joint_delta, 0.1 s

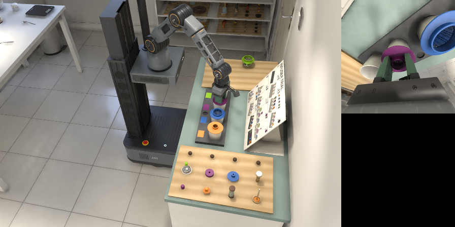R joints 32 35 99 0 45 -8, 464 -252 100, 0 0 -100, -41 -91 0, 32. Torso joints 480. Base. Camera 541 -1440 1268, -20 65 -73, 97 22 -8

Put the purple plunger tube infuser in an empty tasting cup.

R499505501500493501494 B500500500
